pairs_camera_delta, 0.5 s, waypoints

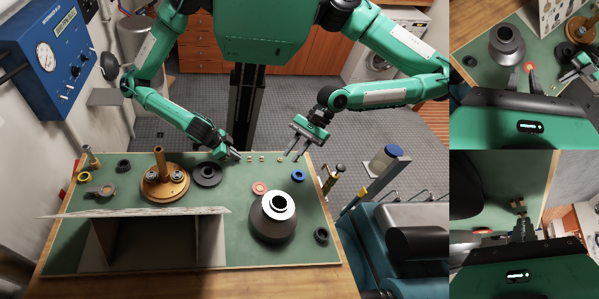R 51 26 966, 67 45 59, -5 -76 64, 6. L 210 20 776, -51 81 28, -68 -58 44, 22. Base. Camera 1685, 6 -65 -76

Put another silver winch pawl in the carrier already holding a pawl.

R: position x=-1 y=-11 z=-12 rotation rx=-0.1 ry=+0.0 rz=+0.0 grip=-6 | L: position x=+0 y=+0 z=+0 | base forward=+0 left=+0 turn_left=+0.0
